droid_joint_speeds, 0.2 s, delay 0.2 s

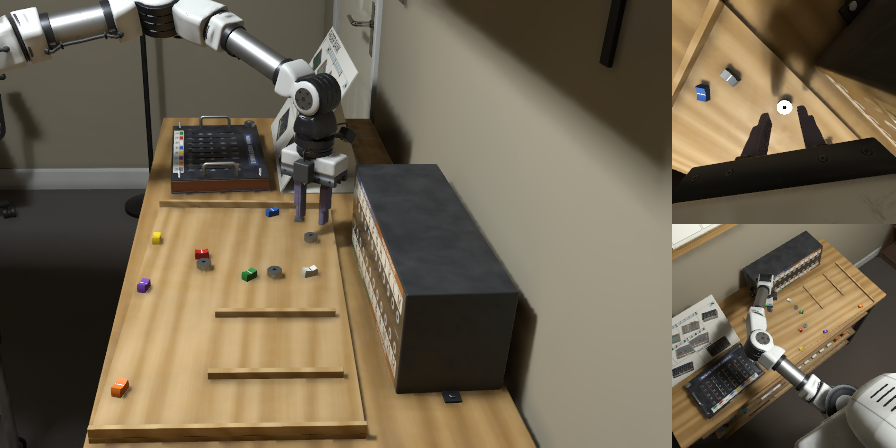R joints -28 105 114 72 68 73 -98, 861 -50 864, 0 0 -100, 87 -50 0, 37. Torso joints 627. Base. Camera 874 -1287 1462, 2 89 -45, 100 0 5

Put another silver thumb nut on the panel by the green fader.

[0.03, -0.10, 0.06, -0.03, 0.06, -0.09, -0.01, 0.66, 0.000, 0.000, 0.000, 0.00]
